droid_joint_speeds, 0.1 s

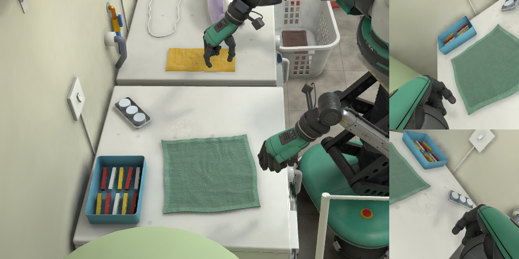R joints 83 35 -49 103 49 -100 47, 581 -123 163, 0 0 -100, 100 2 0, 32, tips 15 13 124, 15 77 125, 6 44 74, -10 40 66, -21 39 60. L joints 64 53 -26 104 60 -90 18, 576 286 141, 0 0 -100, -98 19 0, 33, tips 15 -13 124, 16 -80 125, 6 -44 74, -10 -40 67, -21 -39 59. Torso joints 187. Camera 965 990 1166, -17 -65 -74, -95 32 -7

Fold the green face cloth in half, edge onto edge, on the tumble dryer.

[-0.01, -0.50, -0.28, -0.18, -0.32, 0.00, 0.30, 0.79, 0.000, 0.027, 0.001, -0.001, 0.030, 0.001, 0.000, 0.000, 0.000, 0.000, 0.000, 0.000, 0.000, 0.000, 0.000, 0.02, -0.18, -0.09, -0.43, 0.10, 0.29, -0.66, 0.80, 0.000, -0.019, 0.001, 0.000, 0.016, 0.001, 0.000, 0.000, 0.000, 0.000, 0.000, 0.000, 0.000, 0.000, 0.000, 0.000]
